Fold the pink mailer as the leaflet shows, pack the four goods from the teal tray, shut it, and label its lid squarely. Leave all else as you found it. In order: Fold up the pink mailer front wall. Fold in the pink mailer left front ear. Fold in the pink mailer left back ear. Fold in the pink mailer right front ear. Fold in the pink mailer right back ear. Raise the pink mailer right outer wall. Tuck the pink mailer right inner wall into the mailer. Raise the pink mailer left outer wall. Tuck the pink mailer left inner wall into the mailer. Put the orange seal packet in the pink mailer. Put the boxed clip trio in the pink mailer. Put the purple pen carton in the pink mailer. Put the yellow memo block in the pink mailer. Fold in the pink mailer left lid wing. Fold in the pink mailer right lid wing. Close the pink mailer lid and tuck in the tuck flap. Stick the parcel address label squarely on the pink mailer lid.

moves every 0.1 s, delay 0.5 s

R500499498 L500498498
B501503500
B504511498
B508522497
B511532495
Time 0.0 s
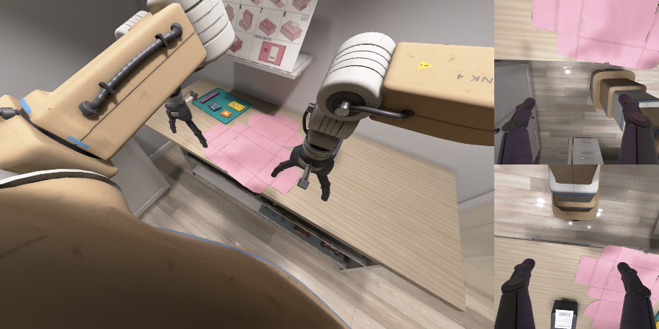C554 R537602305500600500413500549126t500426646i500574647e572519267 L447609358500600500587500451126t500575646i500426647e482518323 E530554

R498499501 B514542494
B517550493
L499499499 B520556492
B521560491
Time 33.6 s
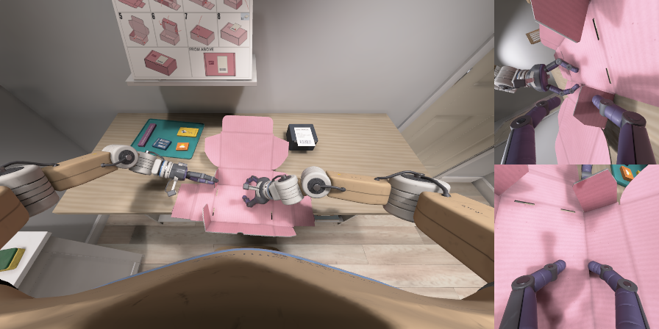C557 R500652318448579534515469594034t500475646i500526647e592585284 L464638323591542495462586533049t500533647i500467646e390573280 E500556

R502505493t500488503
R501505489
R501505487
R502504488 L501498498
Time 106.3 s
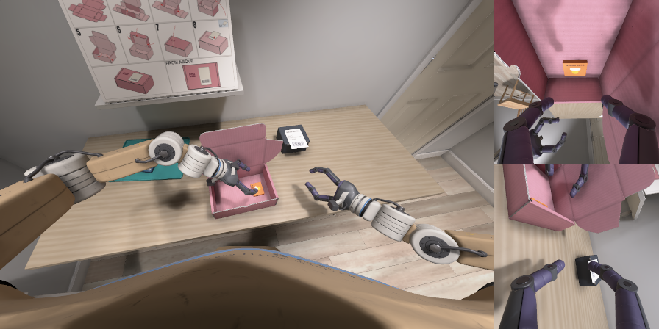C557 R557628319442538573512416553036t500473646i500526646e636567248 L495631318561576522466500594078t500548646i500454646e402576287 E500556

L432499481498488501500
L431499483498488501500
L433500492499486501500
L435503505498483501500
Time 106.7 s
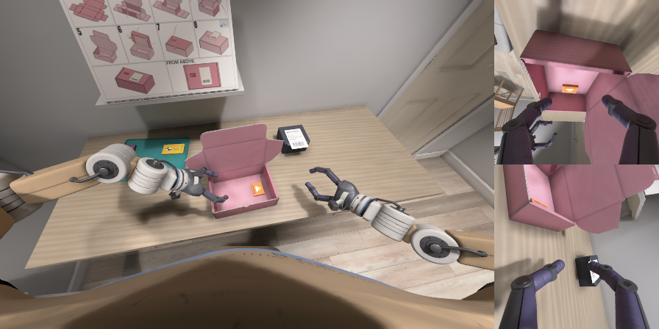C557 R557628319443538573512416553036t500473646i500526646e636567248 L466630310555578531450501587079t500548646i500453646e379571270 E500556

L439506520498481502500
L444508532498480502500
L449509539498478502500
L452509544498478503500
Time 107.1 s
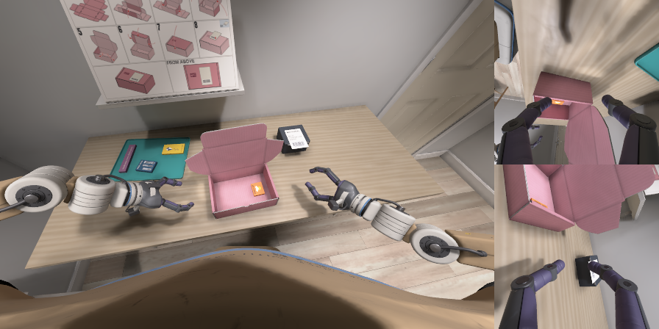C556 R557628320443538573512416553036t500473646i500526646e636567249 L440630305548579538436502577079t500548646i500453646e363556249 E500556

L456509544498479503500
L456510544498479503500e509513522
L458509542498480503500e511512526
L457508543498480503500
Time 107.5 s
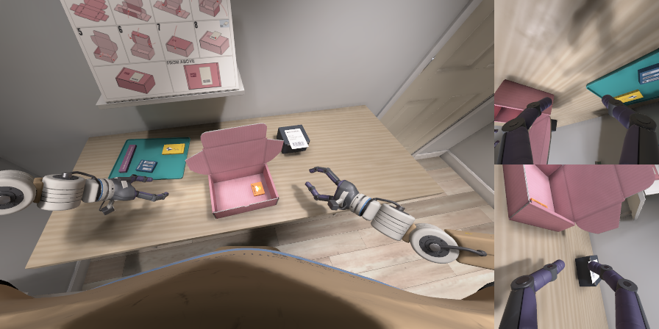C557 R557628320443538573512416553036t500473646i500526646e636567249 L412635320531582548414503551079t500548646i500453646e361551245 E500556

L467506534499484502500
L486502515
L497499503500498501500
hold
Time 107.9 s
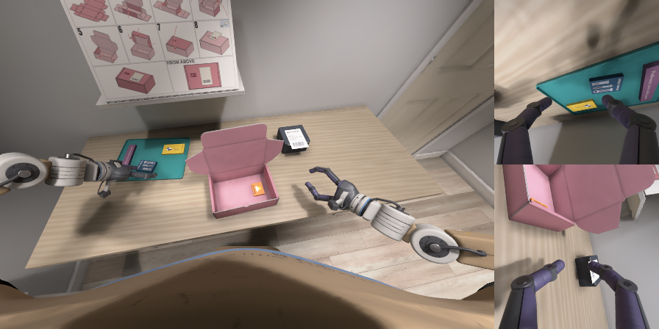C557 R557628320443538573512416553036t500473646i500526646e636567248 L395639337516584552404502527079t500548646i500453646e364556254 E500556

hold
L502508502t500505500i500495500
L502516506
L502519507500499500500
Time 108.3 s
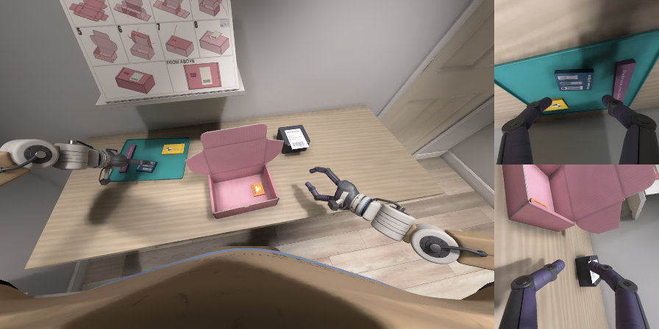C557 R557628319443538573512416553036t500473646i500526646e636567248 L386641346507585552401501513079t500548646i500453646e367559259 E500556

L501518506
L501515504
L501511501
L501509500
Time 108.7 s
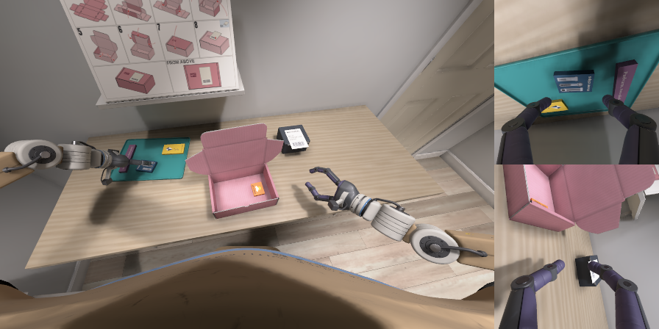C557 R557628319443538573512416553036t500473646i500526646e636567248 L386644347507585552401501513085t500552646i500450646e369562261 E500556

L500508499
L500504499
hold
hold
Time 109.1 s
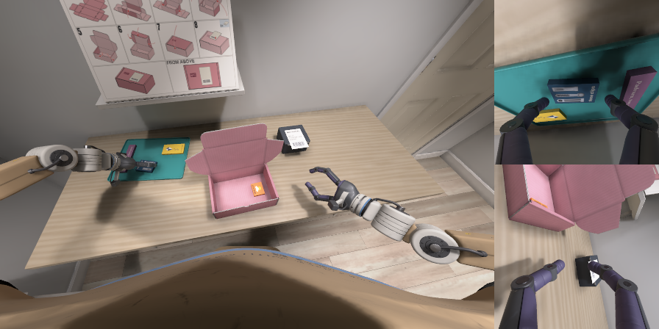C557 R557628319443538573512416553036t500473646i500526646e636567248 L387652349507585552401501512088t500553646i500448646e372566264 E500556

Lt500485500i500513500
hold
Li500513500
L501501498500500500500t500501500i500502500
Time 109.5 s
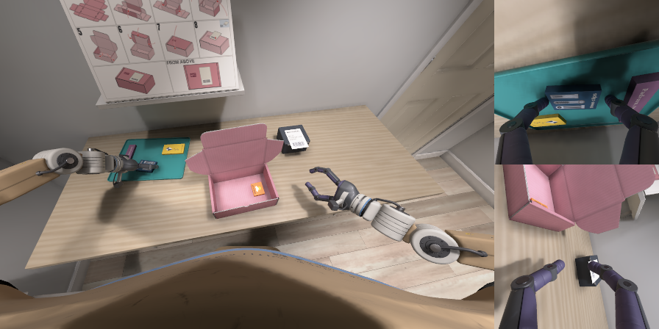C557 R557628319443538573512416553036t500473646i500526646e636567248 L386654350507585552401500512088t500553646i500448646e373567264 E500556

Lt500498500i500507500
Lt500495500i500510500
hold
Lt500490499i500512499
Li500512499
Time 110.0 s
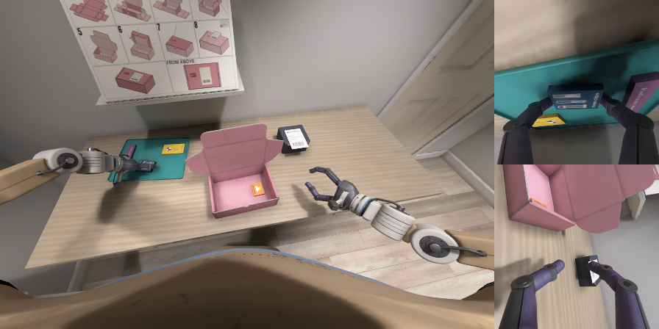C557 R557628320443538573512416553036t500473646i500526646e636567248 L386654350506585553401500512072t500544646i500456646e373567264 E500556

hold
L500497498
L500490498
L500480499
L500472499
L501474499
L500485499
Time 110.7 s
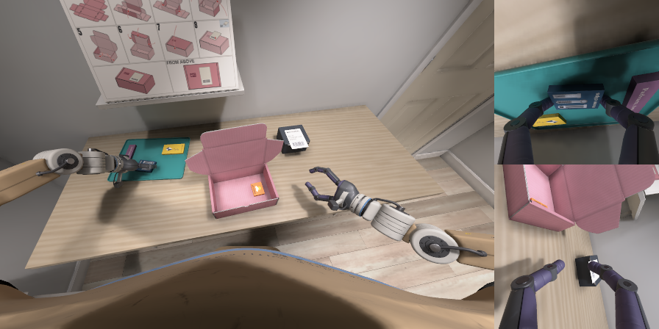C557 R557628320443538573512416553036t500473646i500526646e636567248 L386654349507585552401500512070t500544646i500457646e373567264 E500556

hold
hold
hold
hold
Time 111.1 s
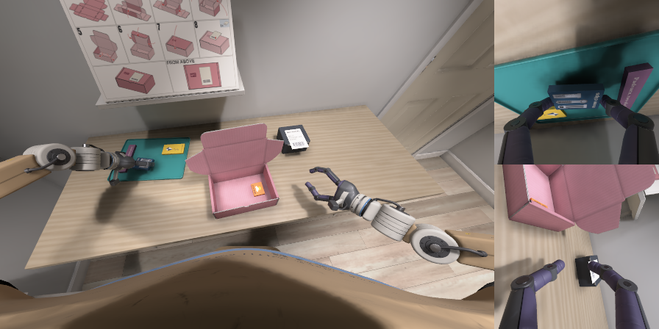C557 R557628319443538573512416553036t500473646i500526646e636567248 L386645349506585553401500512070t500544646i500457646e370562262 E500556

hold
L502498499
hold
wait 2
L517493481500508500500
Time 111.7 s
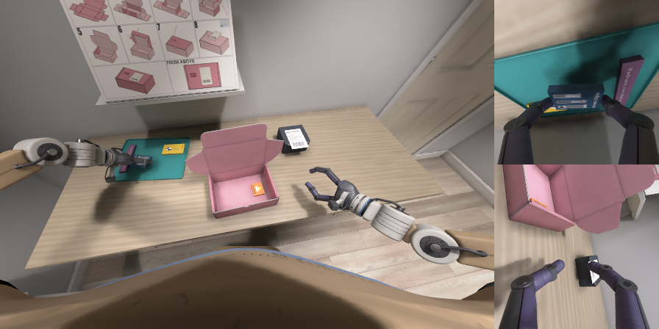C557 R557628319443538573512416553036t500473646i500526646e636567248 L386644349506585553401500512070t500544646i500457646e370562262 E500556

L534488463500515500500
L540487455500518500500
L541487454500519500500
L542486453500520499500
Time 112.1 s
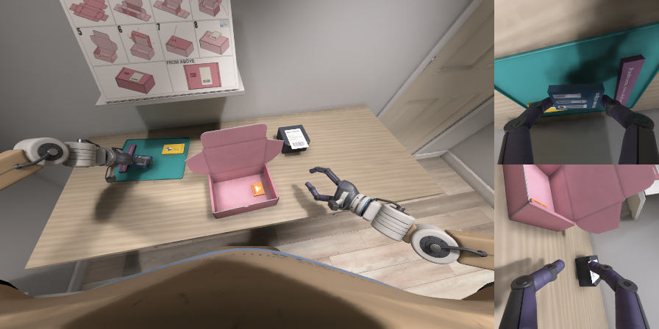C557 R557628319443538573512416553036t500473646i500526646e636567248 L388643348507585552401500513070t500544646i500457646e370562262 E500556

L543486453500520499500
L544486453500520499500
L546486455500521500500
L551488461499522500500
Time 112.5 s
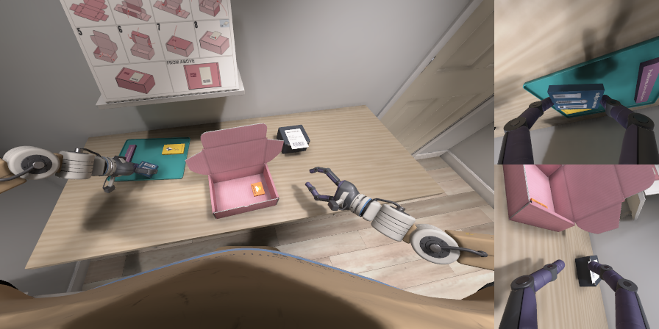C557 R557628319443538573512416553036t500473646i500526646e636567248 L405638330520585549408499539070t500544646i500457646e364557253 E500556

L556489470499522499500
L558492485500521499500e516520531
L558496497500519500500
L557498507499517500500
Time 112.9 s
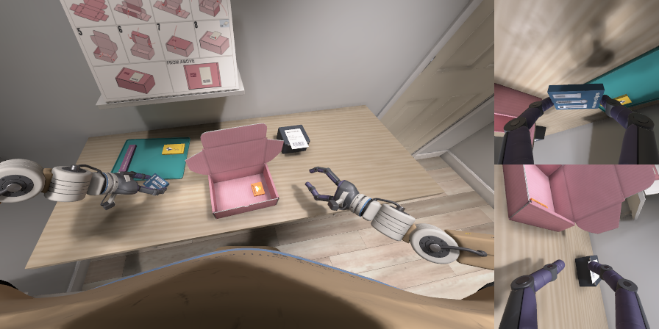C556 R557628320443538573512416553036t500473646i500526646e636567249 L425633311533585541423499564070t500544646i500457646e362553248 E500556

L558499514499516500500
L557500516500515500500
L556501516500515500500
L552504515500514500500
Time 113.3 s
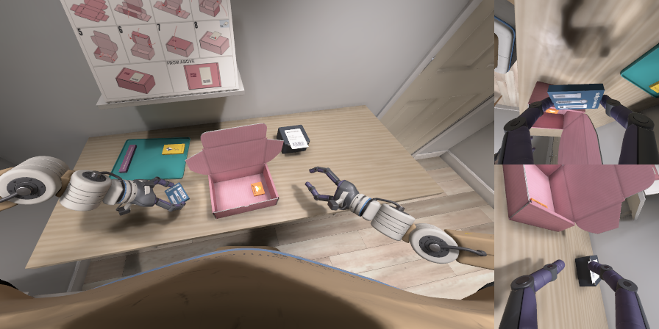C556 R557628320443538573512416553036t500473646i500526646e636567249 L447631306543585531443499582070t500544646i500457646e368561260 E500556

L546510513501513500500
L530521508501508500500
L510531502
L499536499
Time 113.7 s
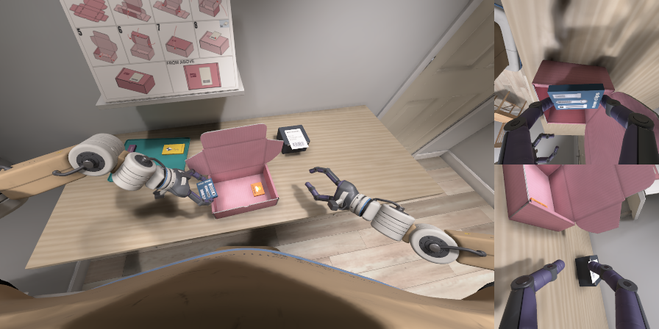C557 R557628319443538573512416553036t500473646i500526646e636567248 L471631312549585519464500593070t500544646i500457646e386570280 E500556

L497537498
L498526499
L499515499
L499508499
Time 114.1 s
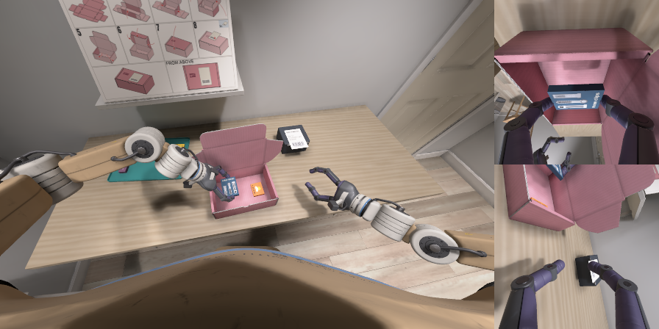C557 R557628319443538573512416553036t500473646i500526646e636567248 L485642316551585513476500597070t500544646i500457646e399575285 E500556

L498506499
L499504499
L499501499
hold
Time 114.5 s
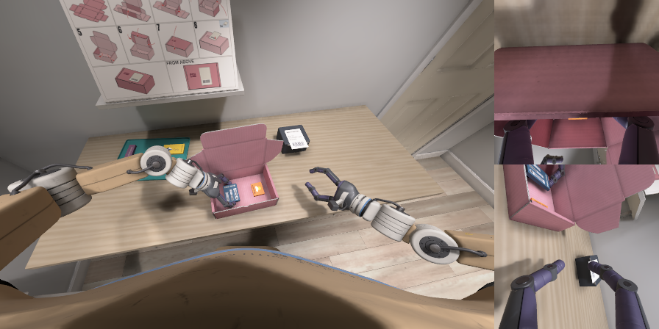C557 R557628319443538573512416553036t500473646i500526646e636567248 L485653316551585513475500597070t500544646i500457646e401580282 E500556

hold
Lt500496500i500507500
Lt500499500i500500501
Lt500502500i500498500
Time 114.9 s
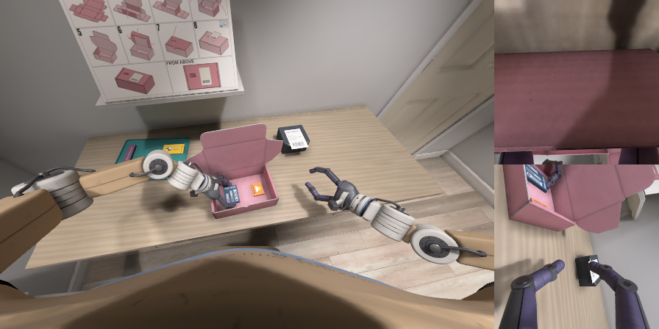C557 R557628319443538573512416553036t500473646i500526646e636567248 L484654316551585513475500597070t500544646i500457646e401581282 E500556

Lt500504500i500496500
Lt500509500i500490500
Lt500508500i500489500
Lt500505500i500489500
Lt500501500i500492500
Lt500499500i500494500
Li500496500
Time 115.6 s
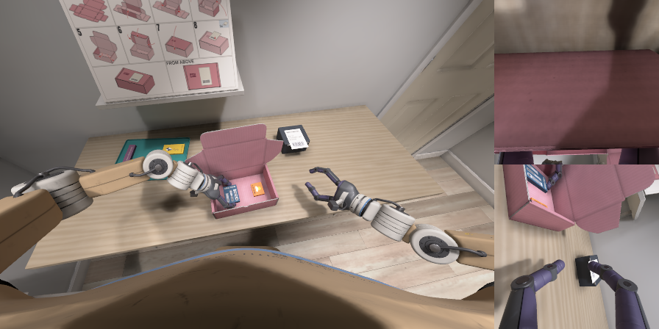C557 R557628319443538573512416553036t500473646i500526646e636567248 L484654316551585513475500597082t500551646i500453646e401581282 E500556

hold
Li500499500
L500497499
L499493499
L499483500t500496500i500507500e496491506
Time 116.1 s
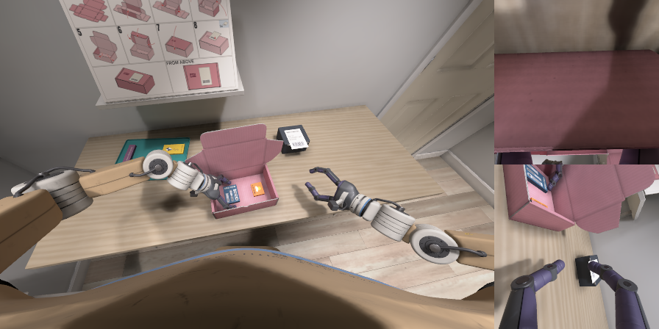C557 R557628319443538573512416553036t500473646i500526646e636567248 L484654316551585513475500597092t500553646i500445647e401581282 E500556

L499470499t500492501i500513501
L499461499t500499500i500502500
L499458499t500504500i500498500
L487463496500497499500
L467473489500490499500
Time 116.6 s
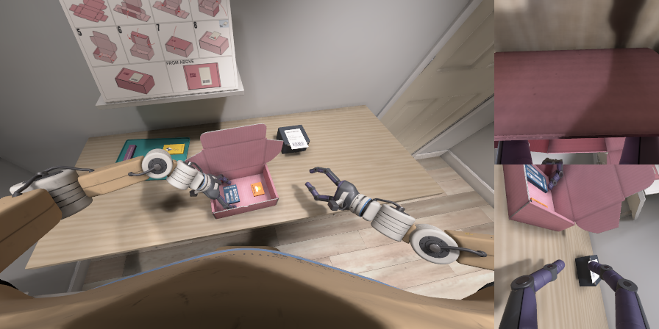C557 R557628319443538573512416553036t500473646i500526646e636567248 L484649316551585514475500597087t500551646i500447647e400580283 E500556

L449483483501484499500
L438491479502481498500
L433496478502480498500
L432499479502479498500
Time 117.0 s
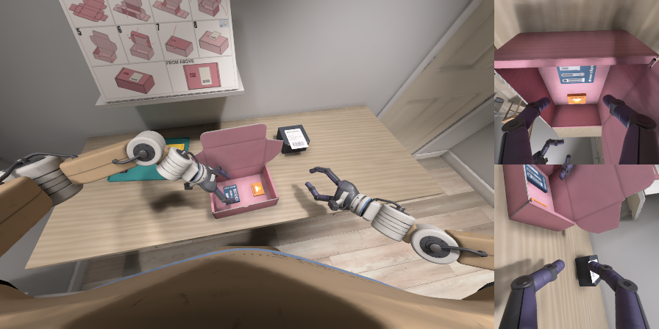C557 R557628319443538573512416553036t500473646i500526646e636567248 L482635315551585515473499596087t500552646i500449647e396572285 E500556

L432500486502478498500
L433501497502478498500
L435503509502479499500
L439505522502480499500
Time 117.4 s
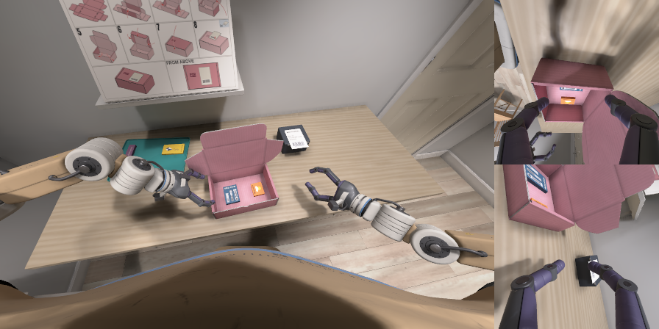C557 R557628319442538573512416553036t500473646i500526646e636567248 L455630307546583532445498584088t500553646i500448647e375567267 E500556

L443506532502480499500
L446507538503481499500
L449508540503482499500
L449508540502481499500
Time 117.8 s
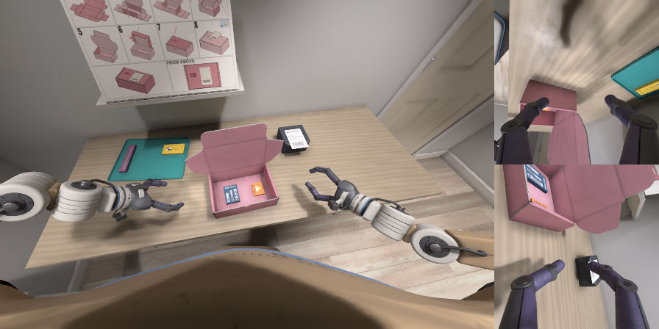C556 R557628320443538573512416553036t500473646i500526646e636567249 L426631308535581547422497562088t500553646i500448647e361553245 E500556

L450507540502481499500
L452507539502482499500e506512516
L453507539502482499500
L454507539502483500500
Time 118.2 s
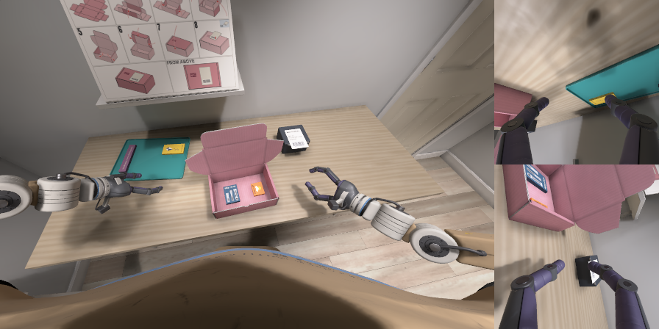C557 R557628320443538573512416553036t500473646i500526646e636567249 L405634323524579557409497542088t500553646i500448647e360550243 E500556

L454507539502483500500
L454507539502482499500
L466505529501486499500
L485502514
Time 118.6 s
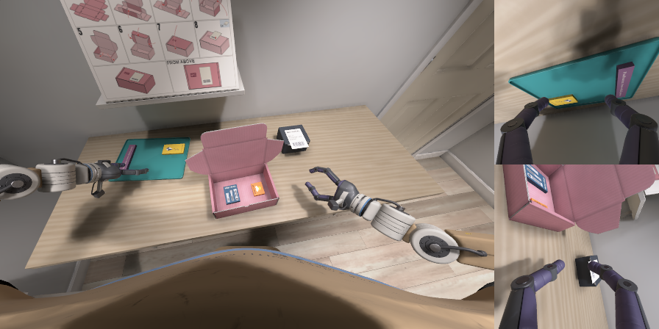C557 R557628320443538573512416553036t500473646i500526646e637567248 L381638342508577563401499513088t500553646i500448647e363555249 E500556

L498499503500498501500
hold
hold
hold
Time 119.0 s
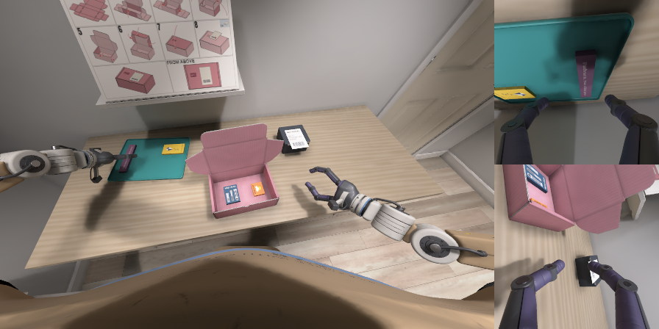C557 R557628319443538573511416553036t500473646i500526646e637567248 L363641356496576565400501492088t500553646i500448647e369563259 E500556

hold
L502498500
hold
hold
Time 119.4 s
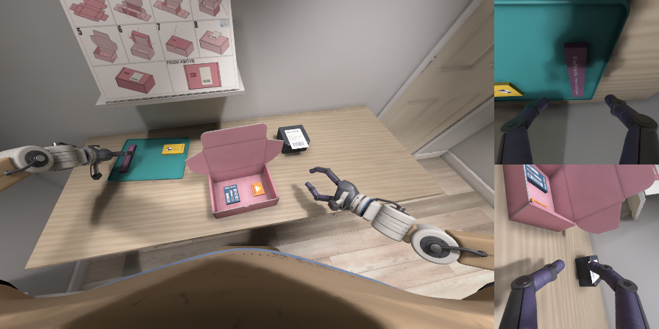C557 R557627319443538573512416553036t500473646i500526646e637567248 L363641356494576565400500491088t500553646i500448647e369563260 E500556

hold
L499507503t500486500i500511500
L498515506
L497517508i500511500
